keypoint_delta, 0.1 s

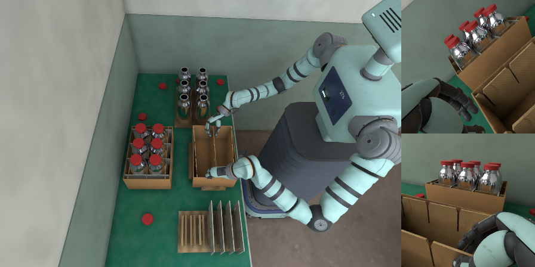R 120 968 617, 2 75 -66, -100 0 -3, 8, tips 13 29 105, 20 49 105, 5 50 105. L 114 921 378, -5 99 13, 100 4 2, 16, tips 13 -25 105, 20 -54 105, 5 -53 105. Base. Camera 1086, 5 84 54, 100 -6 0

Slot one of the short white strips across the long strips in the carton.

R500500500504500500495500500t500500500i500500500m500500500 L496498453508501492499502492t500500500i500501501 B500500500
